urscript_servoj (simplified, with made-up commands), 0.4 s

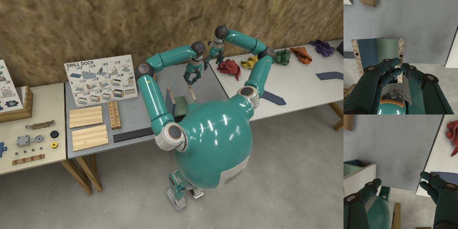R joints 80 82 -43 114 -73 108 -35, 378 -296 313, 0 0 -100, 0 -100 0, 84, tips 0 -51 146, 12 49 147, -12 50 147. L joints 115 23 -66 94 -72 96 -8, 319 -97 315, 0 0 -100, -27 -96 0, 0, tips 0 8 145, 12 -9 147, -12 -4 146. Torso joints 485. Base. Camera -362 525 1235, 47 -35 -81, -52 -85 7
right: servoj([1.3898, 1.4257, -0.7518, 1.9852, -1.2686, 1.8781, -0.6158])
right: rq_move(86)
right: set_thumb([0.000, -0.051, 0.146])
right: set_index([0.012, 0.049, 0.147])
right: set_middle([-0.012, 0.050, 0.147])
left: servoj([1.9992, 0.4056, -1.1510, 1.6446, -1.2522, 1.6842, -0.1360])
left: rq_move(255)
left: set_thumb([0.000, 0.008, 0.145])
left: set_index([0.012, -0.009, 0.147])
left: set_middle([-0.012, -0.004, 0.146])
set_torso([0.485])
set_base([0.000, 0.000, 0.0000])

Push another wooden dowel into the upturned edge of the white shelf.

right: rq_move(85)
right: set_index([0.012, 0.050, 0.147])
left: servoj([1.9930, 0.4062, -1.1532, 1.6518, -1.2573, 1.6774, -0.1343])
left: set_thumb([0.000, 0.005, 0.144])
left: set_index([0.012, -0.003, 0.145])
